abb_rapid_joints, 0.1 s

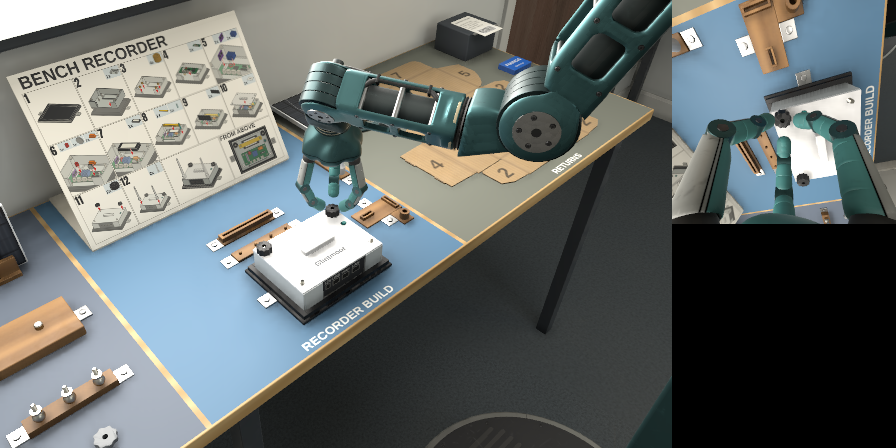R joints -28 15 78 -39 -82 -104, 469 131 886, 0 -1 -100, -69 72 -1, 27, tips 0 -22 152, 19 11 153, -19 11 153. Torso joints 824. Base. Camera -103 643 1486, 56 -51 -65, -67 -74 1
MoveAbsJ [-28.4,15.1,77.8,-39.0,-82.4,-103.8], vmax, fine, tool0;
g_MoveTo 26.6;
Set_thumb [0.0,-21.6,152.1];
Set_index [18.7,10.8,152.5];
Set_middle [-18.7,10.8,152.5];
Set_torso [823.9];
Set_base [0.0,0.0,0.0];

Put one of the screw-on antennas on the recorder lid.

MoveAbsJ [-26.3,15.2,81.3,-37.7,-83.0,-109.2], vmax, fine, tool0;
g_MoveTo 26.4;
Set_thumb [0.0,-22.1,152.2];
Set_index [18.4,11.2,152.6];
Set_middle [-18.3,11.1,152.6];
Set_base [0.1,0.0,0.0];
